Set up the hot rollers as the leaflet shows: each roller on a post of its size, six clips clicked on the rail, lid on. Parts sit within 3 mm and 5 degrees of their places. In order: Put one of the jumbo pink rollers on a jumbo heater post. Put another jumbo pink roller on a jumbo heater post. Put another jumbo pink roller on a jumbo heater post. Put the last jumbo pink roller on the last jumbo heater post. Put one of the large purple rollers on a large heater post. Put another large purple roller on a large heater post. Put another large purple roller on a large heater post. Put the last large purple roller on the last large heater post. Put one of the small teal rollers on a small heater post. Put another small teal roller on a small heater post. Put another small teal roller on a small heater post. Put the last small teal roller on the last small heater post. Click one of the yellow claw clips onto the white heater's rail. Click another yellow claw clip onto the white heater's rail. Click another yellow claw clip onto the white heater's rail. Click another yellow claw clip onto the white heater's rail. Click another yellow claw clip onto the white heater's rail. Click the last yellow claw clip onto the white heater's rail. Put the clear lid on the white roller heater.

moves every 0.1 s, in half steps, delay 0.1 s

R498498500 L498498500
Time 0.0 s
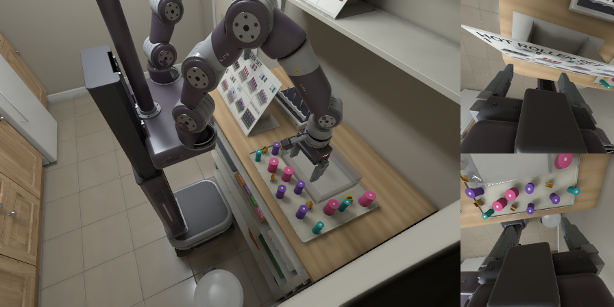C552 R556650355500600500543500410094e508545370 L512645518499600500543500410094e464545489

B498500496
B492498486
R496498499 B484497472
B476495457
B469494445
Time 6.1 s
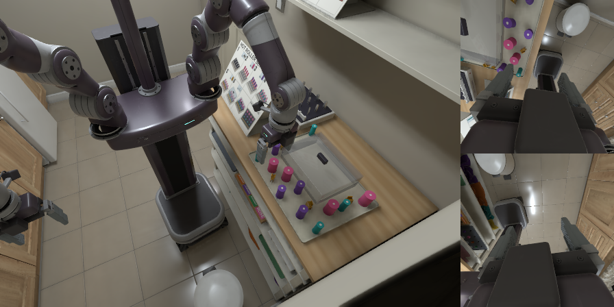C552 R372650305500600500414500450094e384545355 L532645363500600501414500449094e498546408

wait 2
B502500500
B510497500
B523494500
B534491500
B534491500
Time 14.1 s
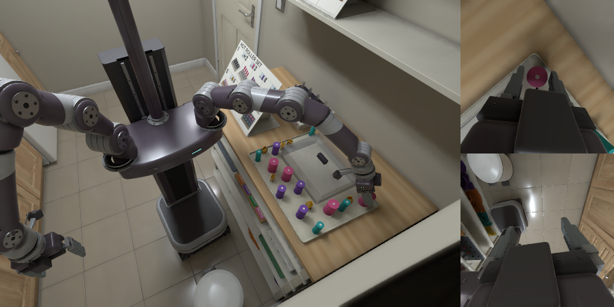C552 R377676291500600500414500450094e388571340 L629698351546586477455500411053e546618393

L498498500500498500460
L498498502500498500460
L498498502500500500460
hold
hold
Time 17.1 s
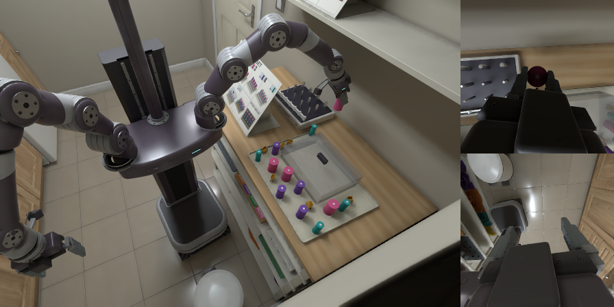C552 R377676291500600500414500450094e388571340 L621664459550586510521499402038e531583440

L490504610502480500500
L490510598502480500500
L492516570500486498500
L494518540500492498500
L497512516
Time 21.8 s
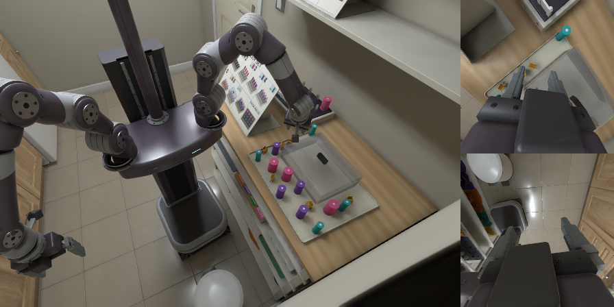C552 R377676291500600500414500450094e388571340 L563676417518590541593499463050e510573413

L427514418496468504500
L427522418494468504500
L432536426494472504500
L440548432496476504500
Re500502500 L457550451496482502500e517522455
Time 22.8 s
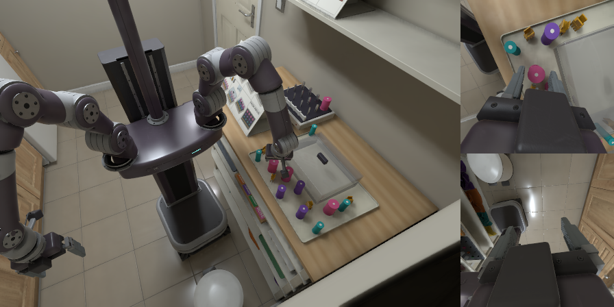C552 R377676291500600500414500450094e388571341 L543690393503591541600500492050e511580396

L500500500500500500500
hold
L500498502
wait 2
L500498504
hold
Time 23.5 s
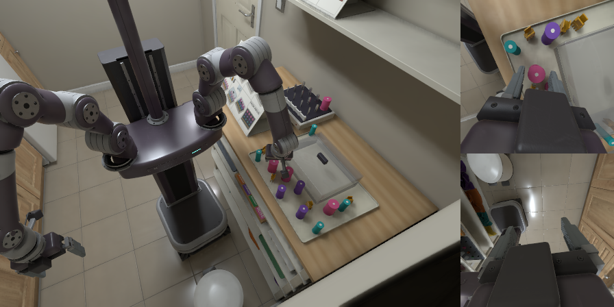C552 R377676291500600500414500450094e388571341 L543690393503591541600500492050e511580396

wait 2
L500506504
L500514506
L500526504
L500534502
L500530502
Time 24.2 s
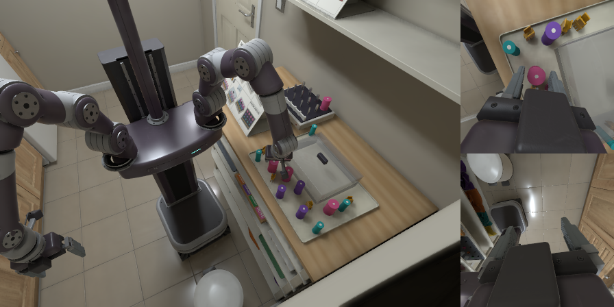C552 R377676291500600500414500450094e388571341 L543694393503591541600500493050e514583394

L500520502
L500508502
hold
hold
L500498502500500500460
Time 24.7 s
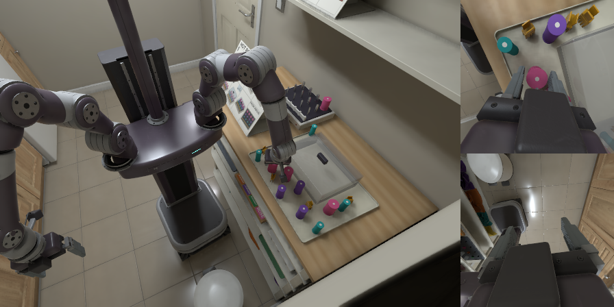C552 R377676291500600500414500450094e388571341 L543698393503591541600500493050e515585393

L500500502500500500460
L500500502500500500461
hold
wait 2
L498482502
L500458504
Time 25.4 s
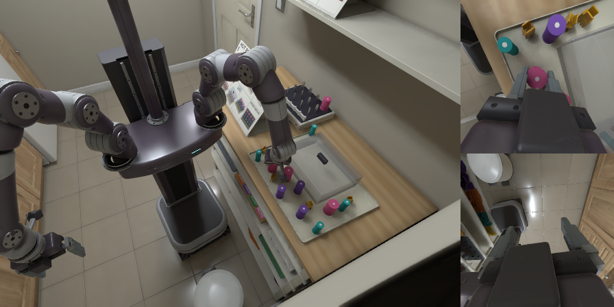C552 R377676291500600500414500450094e388571341 L543698393503591541600500493039e514584394

L503428510500502500500
L509408519500504500500
L522404535500508500500
L533414552502514500500
L548434571502520500500
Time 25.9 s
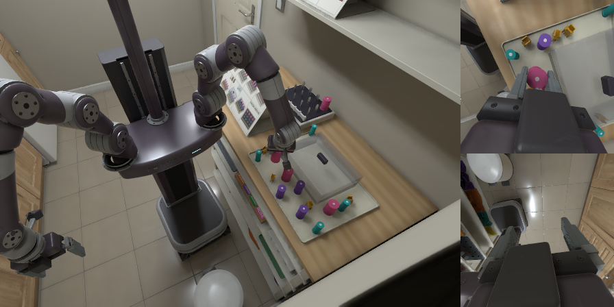C552 R377676291500600500414500450094e388571341 L545680397505592540599499489039e507574403

L555456583502524500500
L561474590502526500500
L563488592502526498500
L565494594502526498500
L563496592502528498500
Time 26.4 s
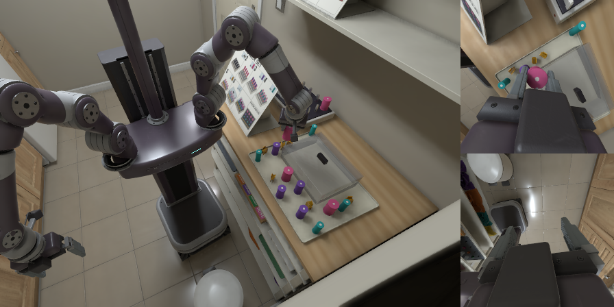C552 R377676291500600500414500450094e388571340 L561669420513592537594500467039e506569417

L563496592502528498500
L563496594502528498500
L563498592502526498500
L563498592502526498500
L563498592502528498500
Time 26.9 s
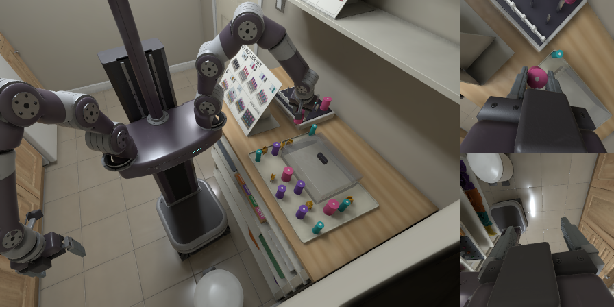C552 R377676291500600500414500450094e388571340 L578669443522592533583500445039e513571427

L563498592502528498500
L563496592502526498500
L563496594502526498500
L563498592502528498500
L563498594502528498500
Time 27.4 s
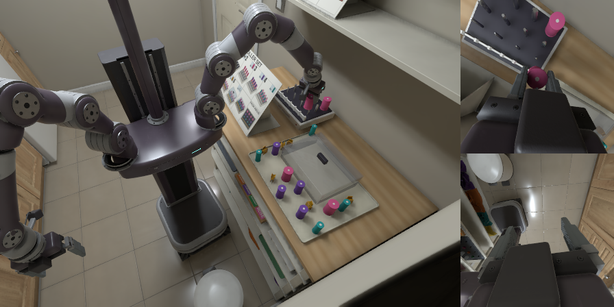C552 R377676291500600500414500450094e388571340 L594669467529592527568500426039e523577439

L563498594502528498500
L563498592502526498500
L557500583502524498500
L550506575500522498500
L533514550500516498500
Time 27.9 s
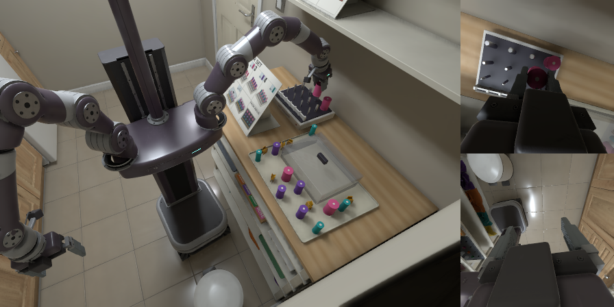C552 R377676291500600500414500450094e388571340 L610670489534592519549500413039e533589453

L517522525
L504516508502502498500
L498508502
hold
hold
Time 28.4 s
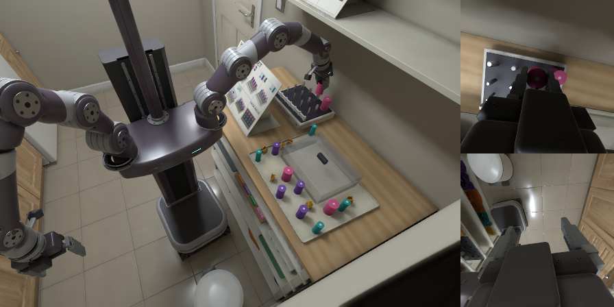C552 R377676291500600500414500450094e388571341 L613674494536592518544500410039e535593456

hold
R498500500
hold
L498496496
hold
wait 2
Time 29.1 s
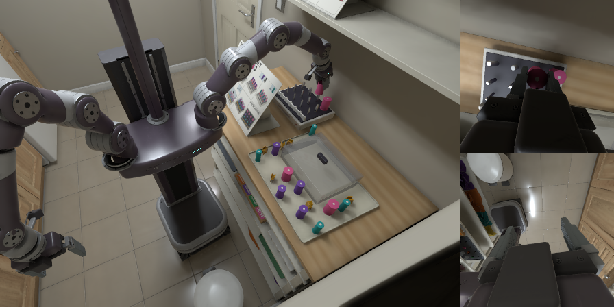C552 R377676291500600500414500450094e388571341 L613674494536591518544500410039e535593456

L500506500
L502516500
L500524498
L500528498
L498538500
L498544500
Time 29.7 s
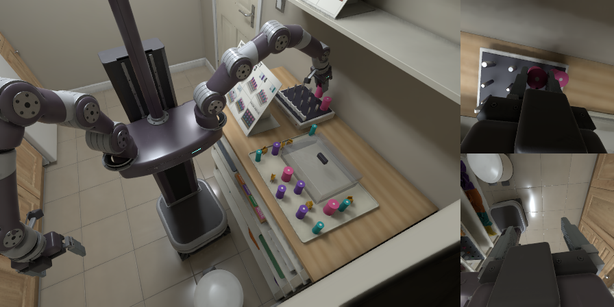C552 R377676291500600500414500450094e388571341 L614680494536592518544500410039e537596456

L498540500500500498500
L498528500
L498514500
L498502500
hold
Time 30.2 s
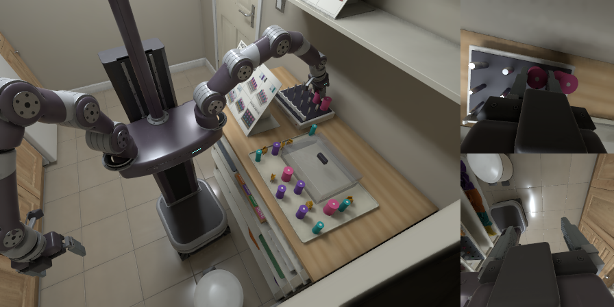C552 R377676292500600500414500450094e388571341 L614688494537591518544500410039e539599457

hold
L498500500500500500511
hold
hold
hold
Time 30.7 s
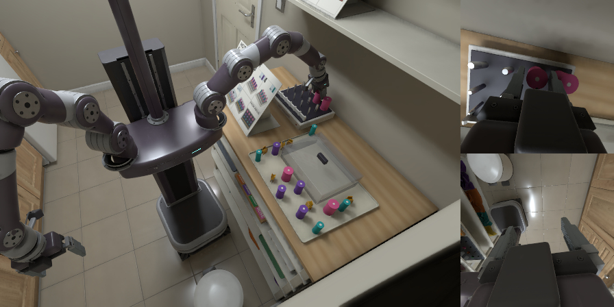C552 R377676292500600500414500450094e388571341 L614688494537591518544500410050e539599457

L498486500
L498468500
L494452492
L487442479500498500500
L476448457500494502503
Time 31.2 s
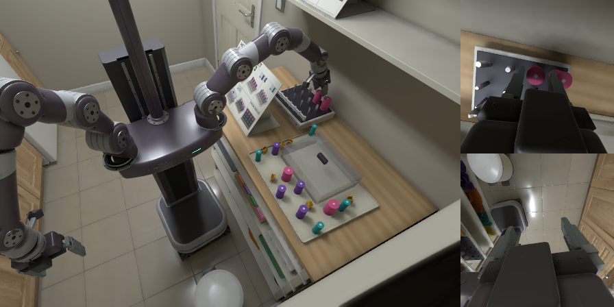C552 R377676292500600500414499450094e388571341 L613680492537591518545500410050e536594455

L462464430500492502500
L453486409500490500500
L450494403500488500500
L450498403498488500500
L450500403498488502500
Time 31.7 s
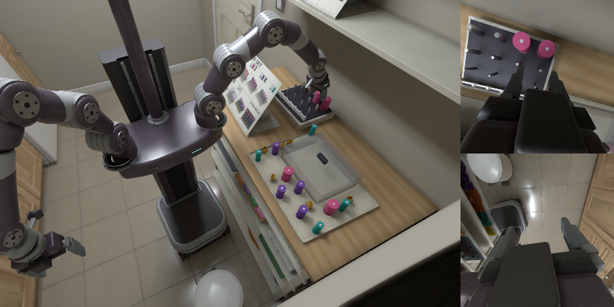C552 R377676291500600500414499450094e388571341 L603675473536591522552500415053e529583445

L450500403498488502500
L450500401500488502500
L450500401500490502500
L448502401498490502500
L448502403498488500500
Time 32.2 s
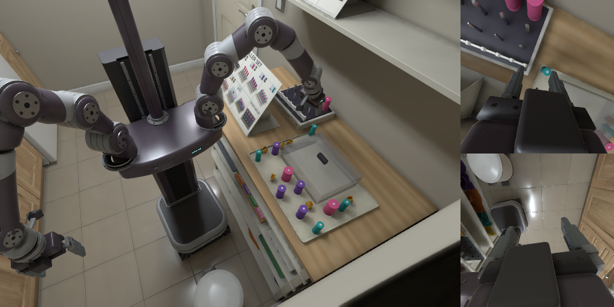C552 R377676291500600500414499450094e388571341 L589675445532591526561500421053e518575428

L450502403498488500500
L450500403498488502500
L448500403498488502500
L448502403498488502500
L450502403498490502500
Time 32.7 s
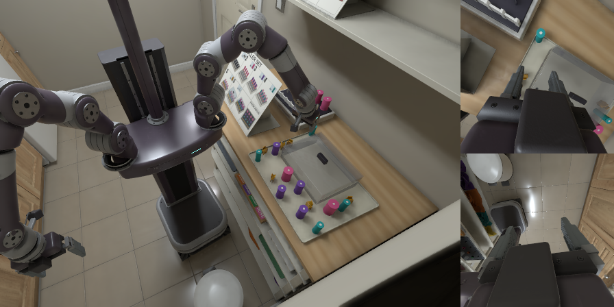C552 R377676291500600500414500450094e388571341 L576675419530591529570500429053e511573417

L450506403498490502500
L451508405498488502500
L452512403498488502500
L450520403498488502500
Re500502500 L453532411498490502500e505516442
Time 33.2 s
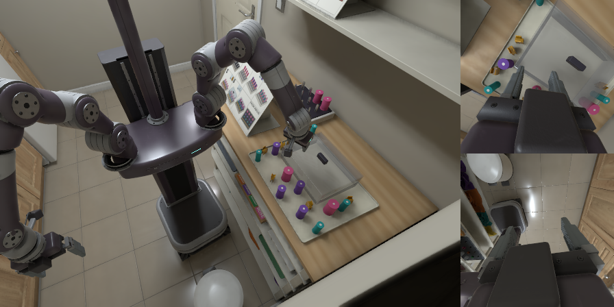C552 R377676291500600500414500450094e388571341 L564676397527591532576500435053e508575408

L459546421498490502500
L469548442498492500500
L482542469
L493528490
L498516498
